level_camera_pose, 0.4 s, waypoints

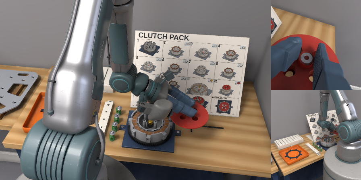R 181 614 628, 87 47 -12, -14 -1 -99, 24. Camera 754, 0 64 77, 100 0 0
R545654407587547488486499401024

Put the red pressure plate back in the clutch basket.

R517655413587547487486499401000
